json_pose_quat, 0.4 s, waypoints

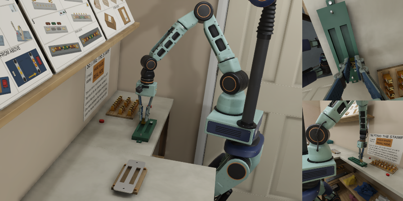R 426 120 880, -1 0 -100, 98 22 -1, 15. Base. Camera -293 1864 1665, 34 -87 -35, -91 -40 10
{"arm": {"position": [0.426, 0.120, 0.880], "rotation": [0.003, -0.624, -0.782, 0.003], "gripper": 0.015}, "base": [0.000, 0.000, 0.000]}

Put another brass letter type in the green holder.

{"arm": {"position": [0.426, 0.120, 0.874], "rotation": [0.000, -0.622, -0.783, -0.002], "gripper": 0.012}}
